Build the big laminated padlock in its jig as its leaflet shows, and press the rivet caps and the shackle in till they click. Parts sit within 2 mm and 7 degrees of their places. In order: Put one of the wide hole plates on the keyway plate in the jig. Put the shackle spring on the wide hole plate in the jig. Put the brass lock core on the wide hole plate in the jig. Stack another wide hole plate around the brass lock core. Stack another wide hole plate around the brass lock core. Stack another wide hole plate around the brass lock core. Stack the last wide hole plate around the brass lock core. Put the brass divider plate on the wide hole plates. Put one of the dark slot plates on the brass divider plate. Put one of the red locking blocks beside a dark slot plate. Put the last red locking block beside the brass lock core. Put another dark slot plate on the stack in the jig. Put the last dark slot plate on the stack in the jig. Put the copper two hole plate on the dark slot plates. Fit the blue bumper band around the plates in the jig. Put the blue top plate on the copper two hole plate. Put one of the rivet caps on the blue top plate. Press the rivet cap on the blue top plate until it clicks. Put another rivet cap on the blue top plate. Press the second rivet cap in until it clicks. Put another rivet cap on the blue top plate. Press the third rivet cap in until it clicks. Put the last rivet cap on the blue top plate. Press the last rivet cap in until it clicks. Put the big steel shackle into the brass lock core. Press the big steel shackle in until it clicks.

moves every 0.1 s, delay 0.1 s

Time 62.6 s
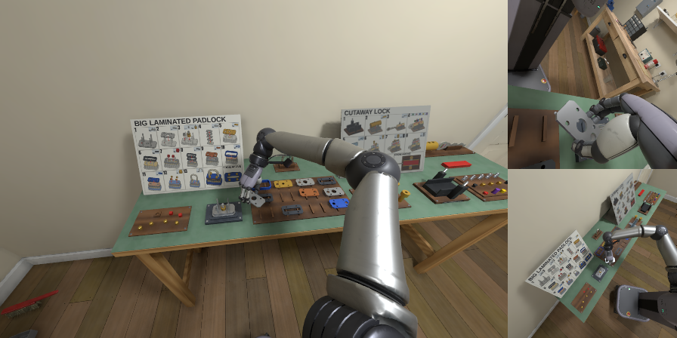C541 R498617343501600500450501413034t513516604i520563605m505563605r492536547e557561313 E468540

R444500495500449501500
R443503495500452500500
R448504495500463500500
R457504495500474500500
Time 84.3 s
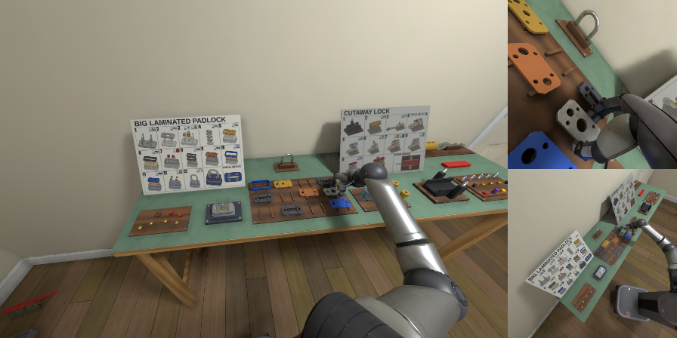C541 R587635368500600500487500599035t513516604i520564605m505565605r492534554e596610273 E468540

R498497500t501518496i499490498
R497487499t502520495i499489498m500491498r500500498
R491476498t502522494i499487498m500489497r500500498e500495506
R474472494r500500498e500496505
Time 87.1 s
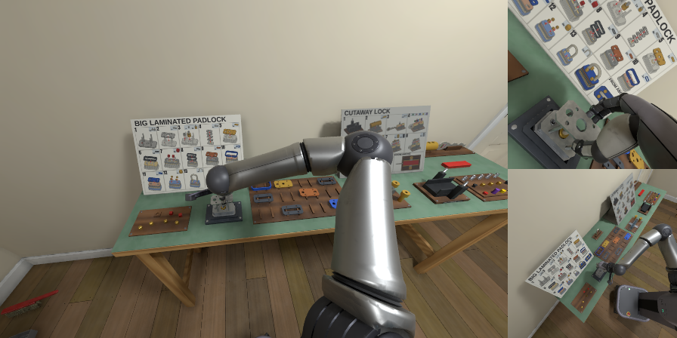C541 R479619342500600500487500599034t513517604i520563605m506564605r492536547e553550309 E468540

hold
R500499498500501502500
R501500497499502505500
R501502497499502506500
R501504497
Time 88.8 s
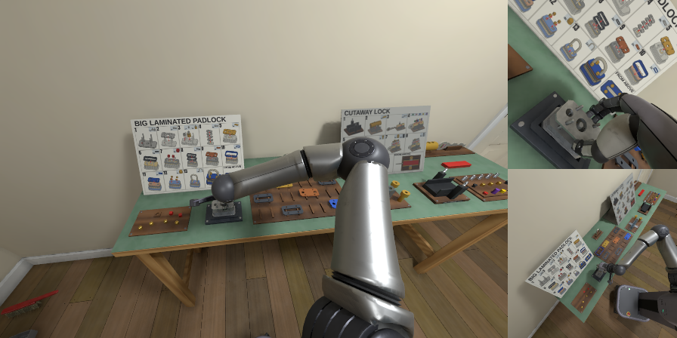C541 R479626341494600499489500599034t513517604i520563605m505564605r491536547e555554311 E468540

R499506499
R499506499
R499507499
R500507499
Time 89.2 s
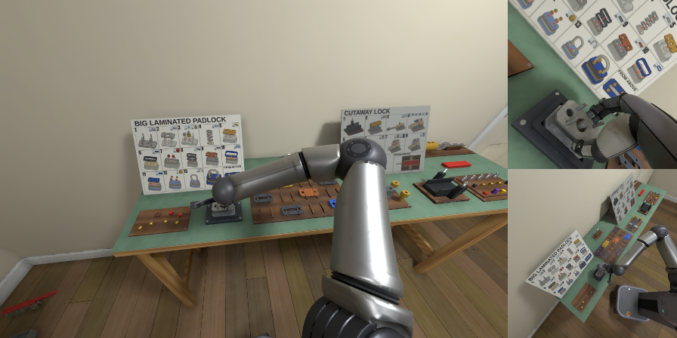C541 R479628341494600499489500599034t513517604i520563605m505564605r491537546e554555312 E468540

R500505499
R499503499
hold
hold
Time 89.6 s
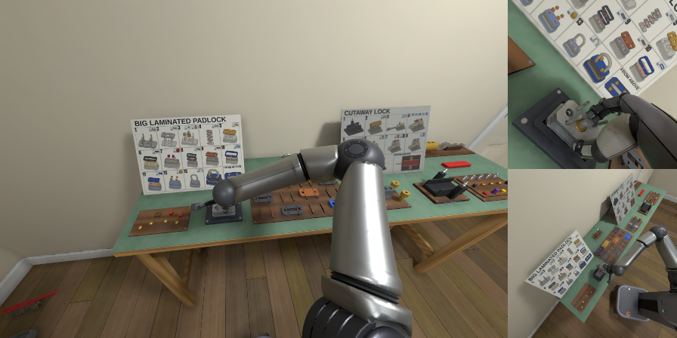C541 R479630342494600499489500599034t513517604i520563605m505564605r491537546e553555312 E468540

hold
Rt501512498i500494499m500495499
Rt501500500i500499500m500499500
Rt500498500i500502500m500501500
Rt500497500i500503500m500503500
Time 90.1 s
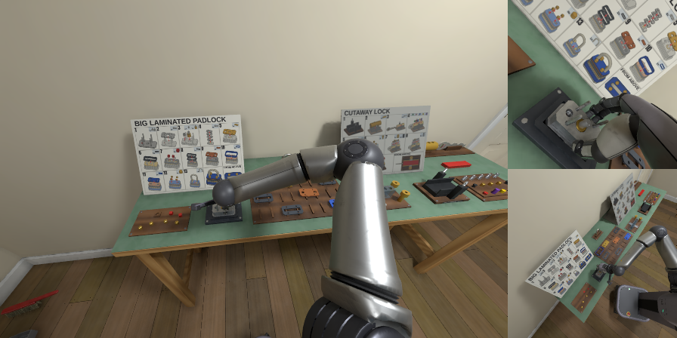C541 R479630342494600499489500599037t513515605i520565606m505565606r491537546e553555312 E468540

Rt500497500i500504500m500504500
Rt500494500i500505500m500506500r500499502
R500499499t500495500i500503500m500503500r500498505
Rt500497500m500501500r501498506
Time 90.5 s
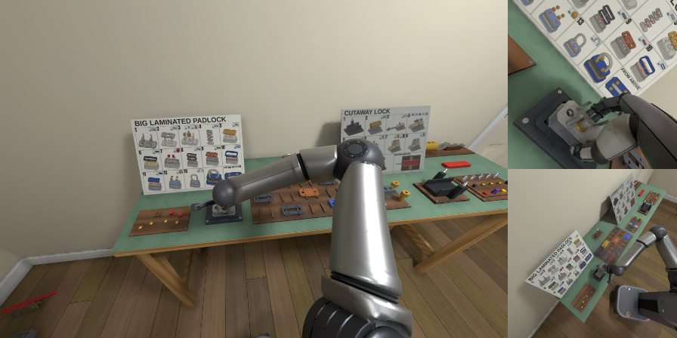C541 R479630341494600499489500599047t513510605i520569606m505570606r491535548e553555312 E468540

Rr501498506
Rr500499504
Rr500500503
hold
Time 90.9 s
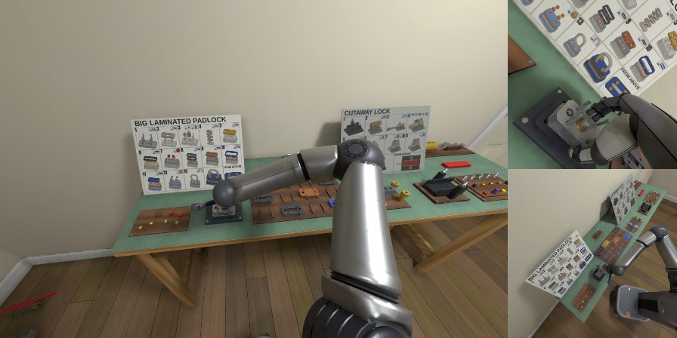C541 R479630341494600499489500599048t513509605i520570606m505570606r492534555e554555312 E468540

R500493499r500500501
R500481499
R506471503t500499500i500501500m500501500
R518467510
R533473520500500499500e538505487
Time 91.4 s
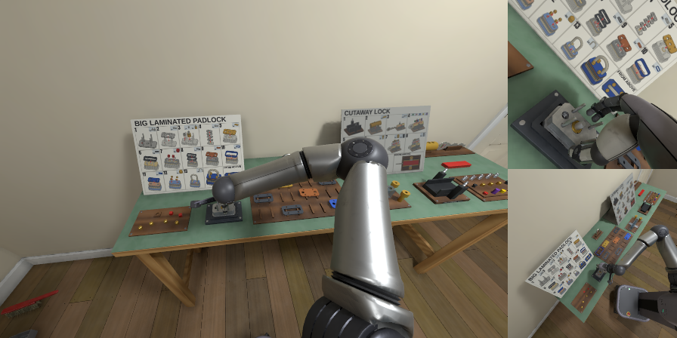C541 R480624342494600499489500599048t513509605i520570606m505570606r492534555e557553310 E468540

R547485528e546516486
R555497532500499498500e548524485
R559505534e545529484
R560509535501499497500e542531483
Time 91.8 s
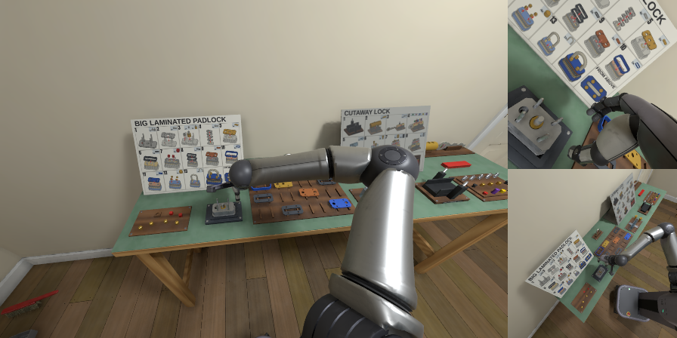C541 R496620353495600499488501599049t513508605i520570606m505570606r491534555e572559306 E468540

R560511535
R560512535501500497500
R560513535
R560513535
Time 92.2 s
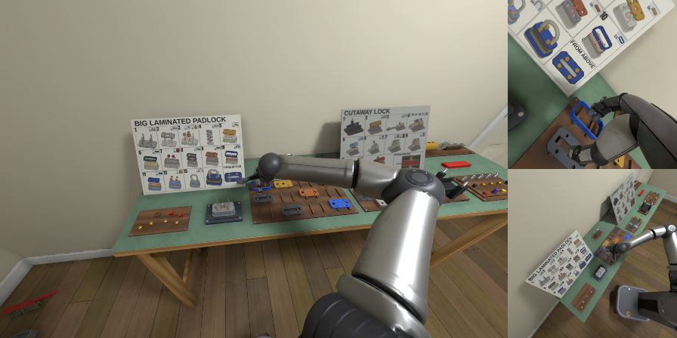C541 R515623364498600500488500599049t513508605i520570606m505570606r492534555e583569300 E468540

R558513534500500498500
R553512531
R543510525501500498500
R531506518
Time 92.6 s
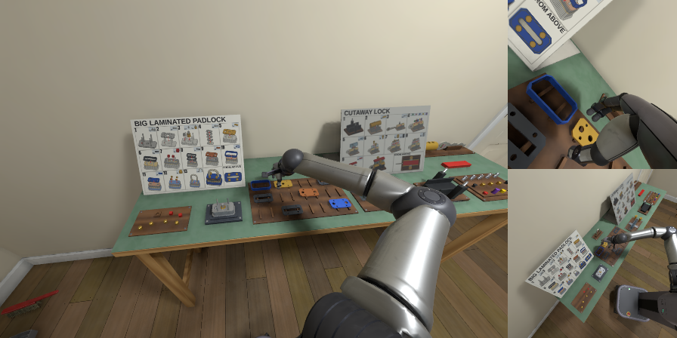C541 R531627374499600499488501599049t513508605i520570606m505570606r492534555e587575297 E468540

hold
hold
R502500501
hold
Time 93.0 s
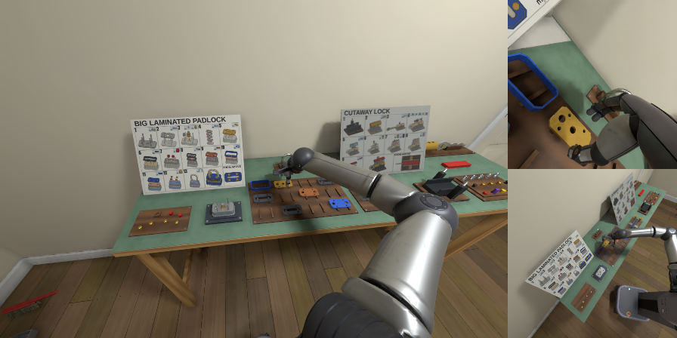C541 R537628378500600500488500599049t513508605i520570606m505570606r492534555e588577296 E468540

hold
hold
R499506499500499500500
R499512499
R500517499
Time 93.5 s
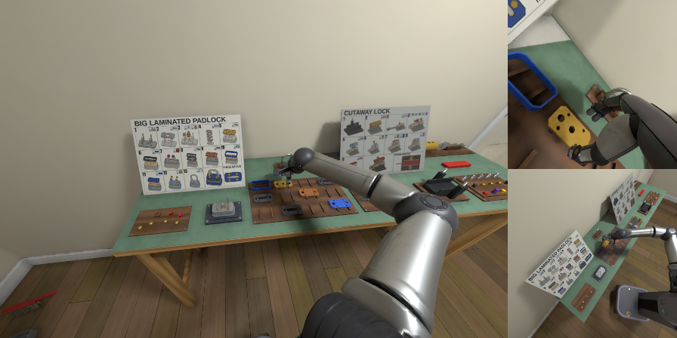C541 R537629378500600500487500599049t513508605i520570606m505570606r492534555e588577297 E468540

R500517500
R500512499
R499507499
hold
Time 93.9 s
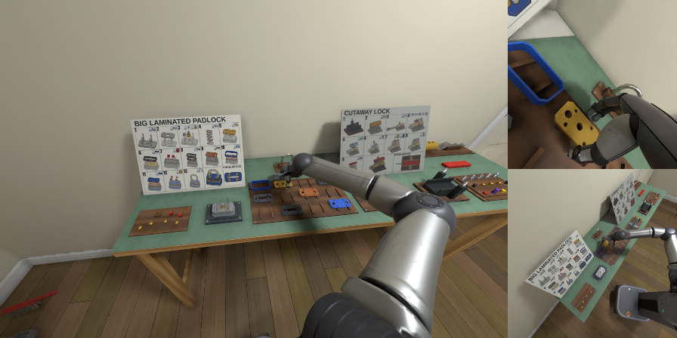C541 R537634378500600500487500599049t513508605i520570606m505570606r491534555e587577297 E468540

hold
hold
Rt500504500i500496500m500496500
Rt500505500i500495500m500495500
Rm500495500
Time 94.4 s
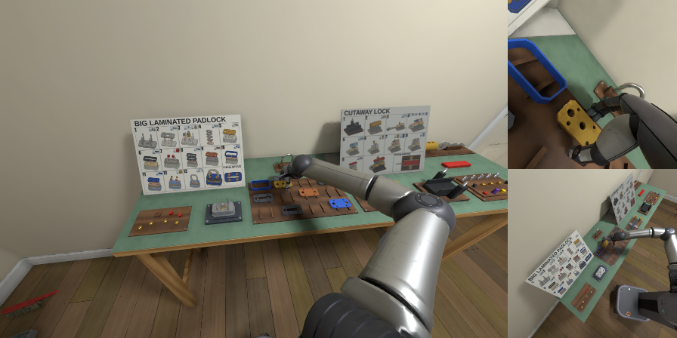C541 R537635378500600500487500599047t513509605i520569606m505569606r491534555e587577297 E468540

Rt500501500i500499500m500499500
Rt500506499i499497499m500496499
Rt500502500i500498500m500498500
Rt500507499i500496499m500496499
Rt501513498i500493499m500493498r500500498
R499497499t502520496i499490498m500490497
R498487499t502521495i499490498m499489497r500500497
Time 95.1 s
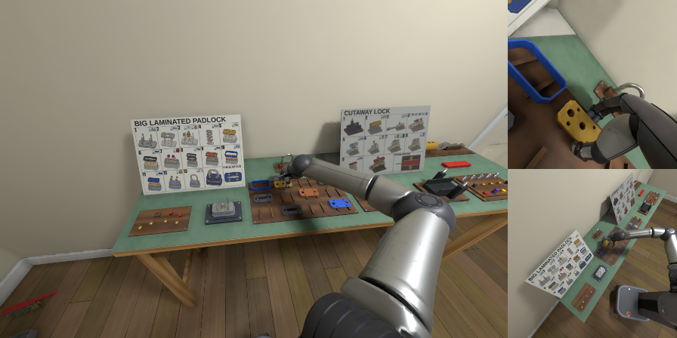C541 R537635378500600500487500599036t513515604i520564605m506564605r492534554e587577297 E468540

R495477497t502522495i499488498m499488497
R482471489r500500498
R467472480r500500498
R453476472t502523494r500500498
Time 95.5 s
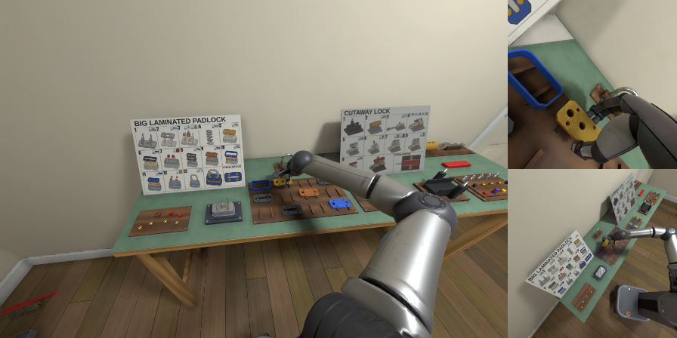C541 R534629376500600500487500599034t513515604i520563605m505563605r492534552e587576297 E468540

R445479467r500500498
R442482465
R442484464r500501498e478474514
R442485464
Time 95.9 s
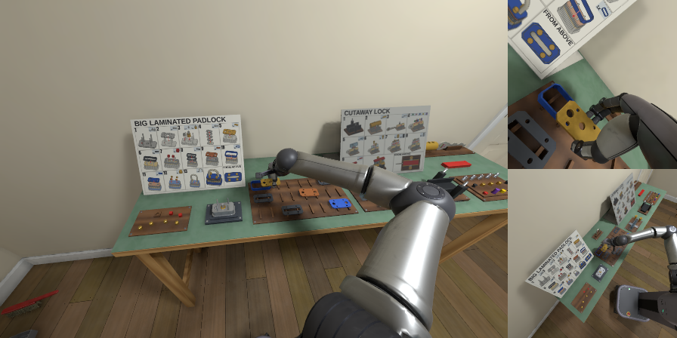C541 R518622366500600501487500599034t513516604i520563605m505563605r492534550e582568300 E468540

R441485464
R440488464t501523494r500501498
R440491463
R441496464
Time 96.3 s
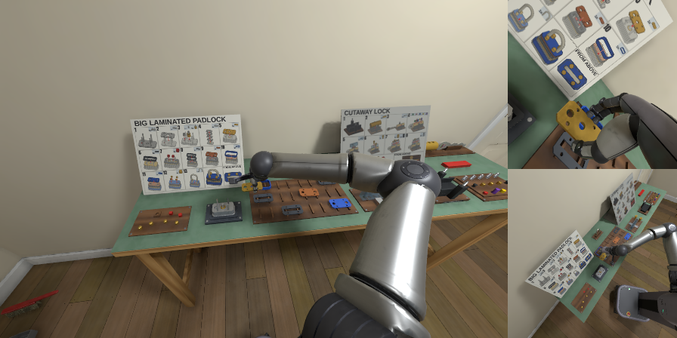C541 R497618353500600501487500599034t513516604i520563605m505563605r491535547e571557305 E468540

R444500466500500501500e454479514
R453503471
R463504476
R476502485
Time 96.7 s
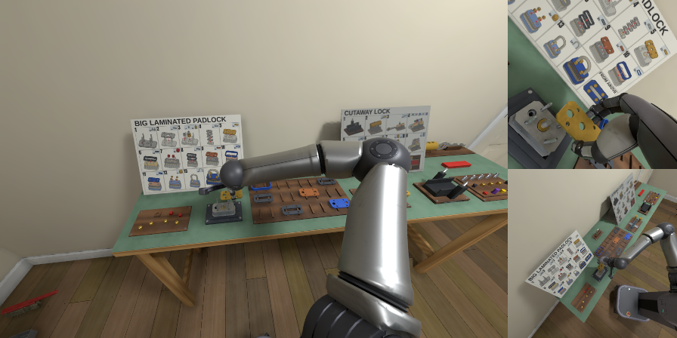C541 R483618345500600501487499599034t512516604i520563605m505563605r491535547e557551309 E468540

hold
R495500496
hold
hold
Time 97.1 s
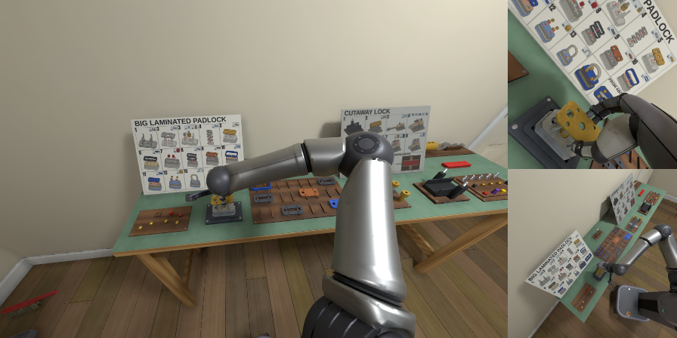C541 R479619342499600500487500599034t512516604i520563605m505563605r491535547e554551310 E468540

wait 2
R500499499499500502500
R500500499499500504500
R500502499
R500504499
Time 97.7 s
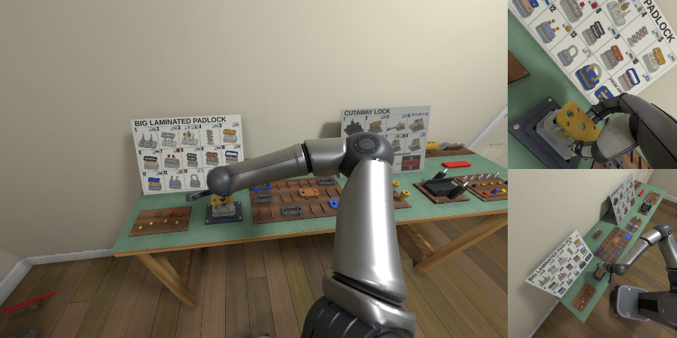C541 R479619342497600500487500599034t512516604i520563605m505563605r491535547e555551310 E468540

R499506499
R499507499
R499507499
R500507499
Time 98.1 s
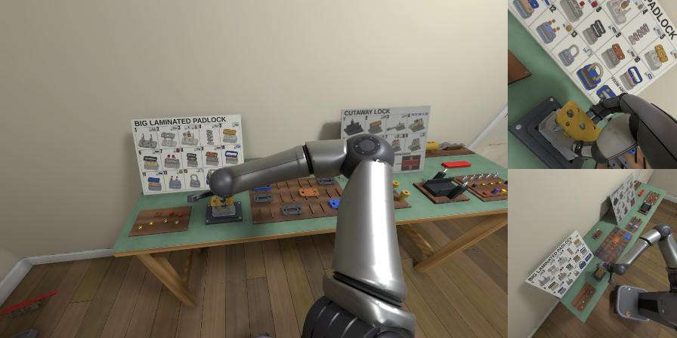C541 R479621342496600499487500599034t512516604i520563605m505563605r491535547e555552310 E468540

R500507499
R500507499
R499506499
R499506499
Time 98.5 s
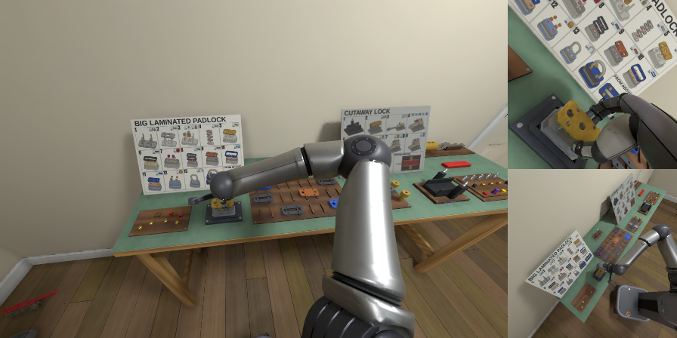C541 R479624342496600499487500599034t512516604i520563605m505563605r491535547e554553311 E468540

R499506499
R500507499
R500507499
R500507499
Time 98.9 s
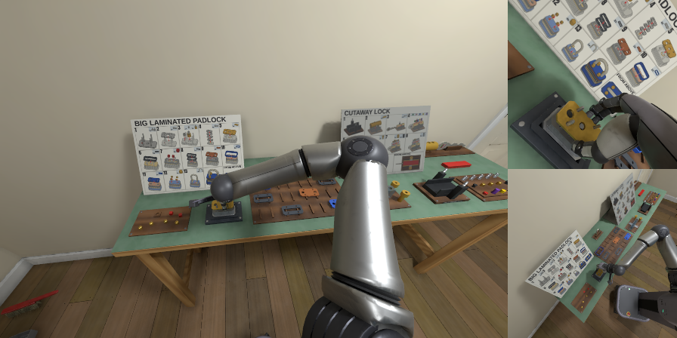C541 R479626342496600499487500599034t512516604i520563605m505563605r491535547e554553311 E468540

R500506499
R499506499
R499504499
hold
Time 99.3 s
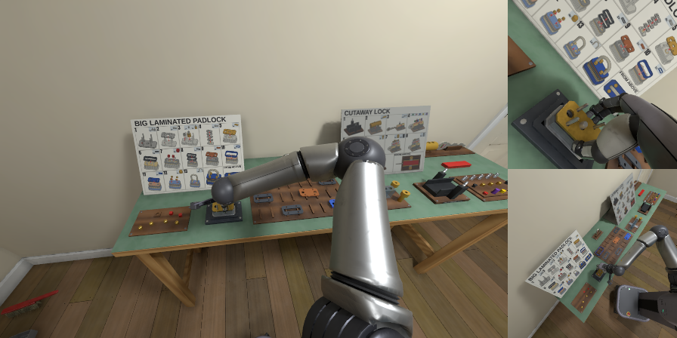C541 R479629342496600499487500599034t512516604i520563605m505563605r491535547e553554312 E468540

hold
hold
Rt501512498i499494499m500494499
Rt500499500i500499500m500499500
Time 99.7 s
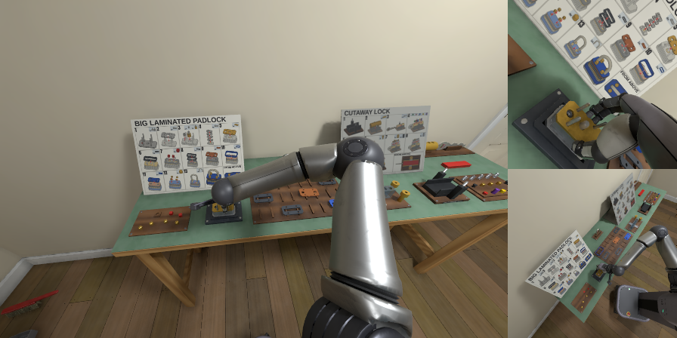C541 R479629342496600499487500599034t512515604i520563605m505563605r491535547e553554312 E468540

Rt500498500i500502500m500501500
Rt500497500i500503500m500503500
Rt500497500i500504500m500504500
Rt500495500i500505500m500506500r500499502
Rt500496500i500503500m500504500r500499504
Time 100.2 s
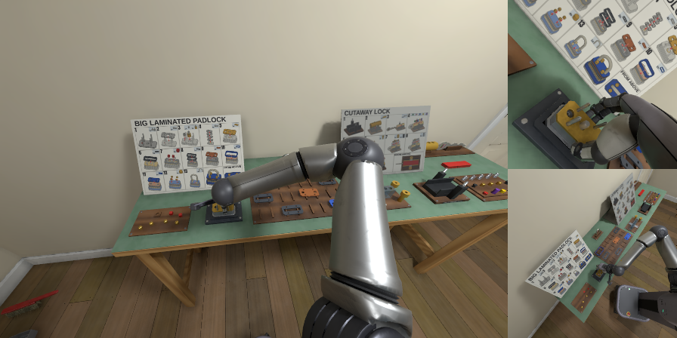C541 R479629342496600499487500599042t512512605i520566605m505566605r491535547e553554312 E468540

Rt500498500i500502500m500502500r500500506
Rr500499505
Rr500499505
hold
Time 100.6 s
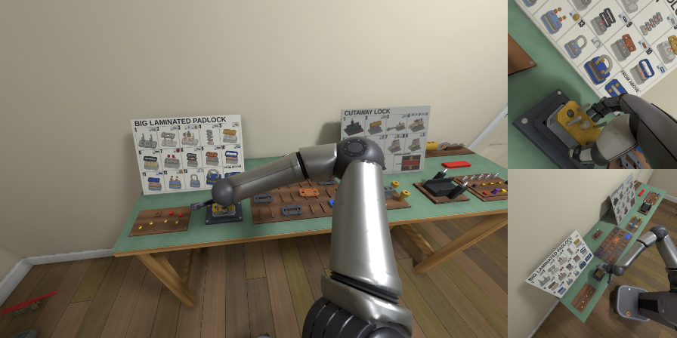C541 R479629342496600499487500599047t512509605i520569605m505569605r492534553e553554312 E468540

hold
R500494499
R500483499
R507474499t500499500i500501500m500501500e515496493
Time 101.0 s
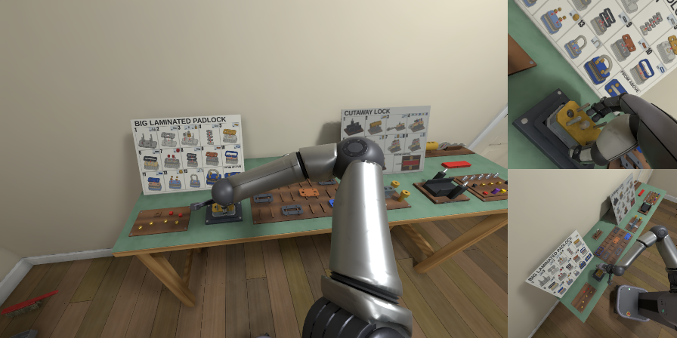C541 R479628342496600499487500599047t512509605i520569605m505569605r492534555e553554311 E468540

R520469499
R537475500500500499500
R551485500i500501500
R560497500
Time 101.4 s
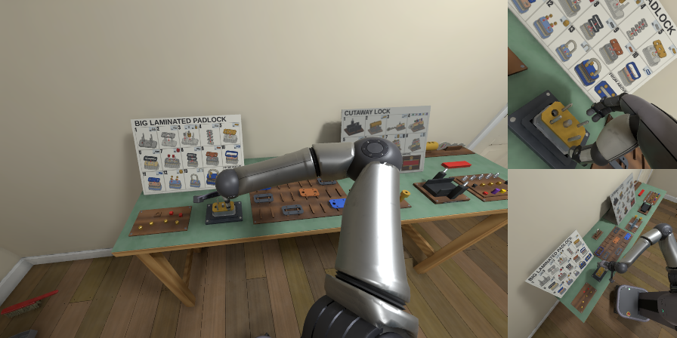C541 R486620342496600500487500599049t512508605i520570605m505570605r492534555e565554307 E468540

R563505500500500498500
R564510499
R563512499500500498500
R563513499500500498500
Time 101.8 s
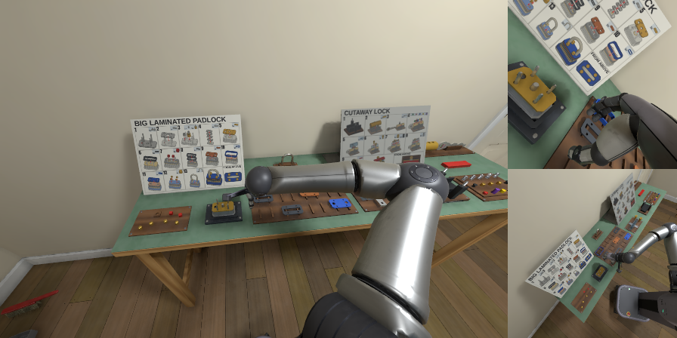C541 R506621343497600500487500599049t512508605i520570605m505570605r492534555e586570298 E468540

R563514499e537597451
R562514499500500498500e523590448
R562514500e514574447
R557512500e507556452
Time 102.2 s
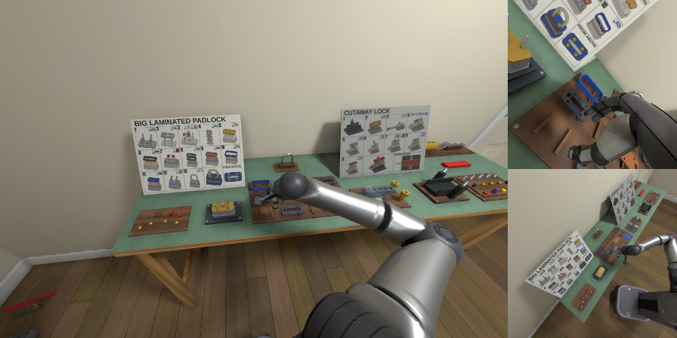C541 R525625344498600500486500599049t512508605i520570605m505570605r492534555e595599283 E468540

R549511500500501498500
R534508500500500498500
R520504500
hold
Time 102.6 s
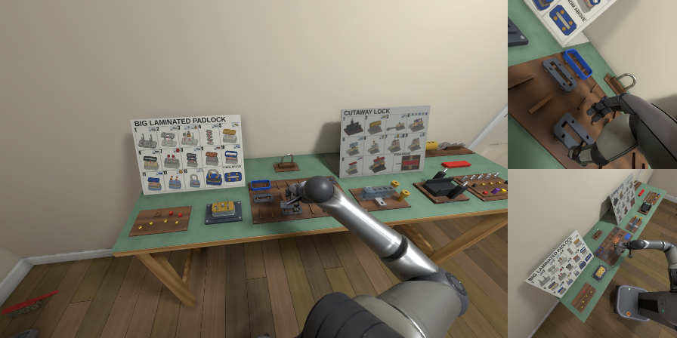C541 R540628344499600500487500599049t512508605i520570605m505570605r492534555e597609273 E468540

hold
hold
hold
hold
R498506500
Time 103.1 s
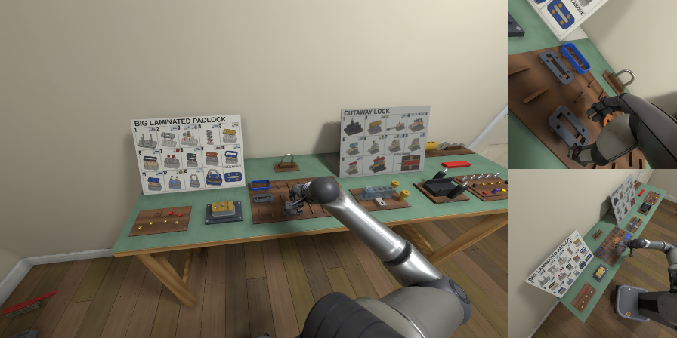C541 R542628344500600500487500599049t512508605i520570605m505570605r492534555e597609272 E468540

R498513500
R498517500
R499517500
R499512500
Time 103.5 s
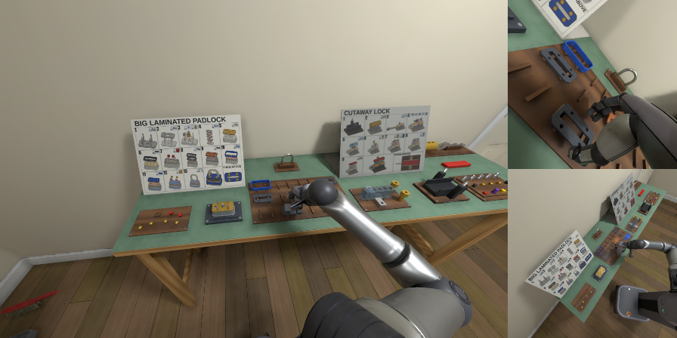C541 R541632344500600500486500599049t512508605i520570605m505570605r492534555e597610271 E468540

R499507500
hold
hold
hold
